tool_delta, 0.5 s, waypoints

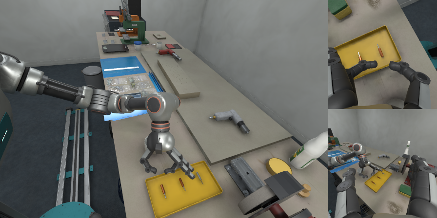R -20 268 15, 56 7 82, 83 -12 -55, 126, tips 0 -75 145, 23 74 147, 0 74 147, -23 74 147. L 31 505 248, 8 81 -58, -98 16 9, 24, tips 0 23 128, 23 -101 131, 0 -18 129, -23 -101 131. Camera 1459, 5 66 75, 100 -8 0

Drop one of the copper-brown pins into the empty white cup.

R500499500500500500500 L498498527501500499502t500499499i500499499m500497501r500499499
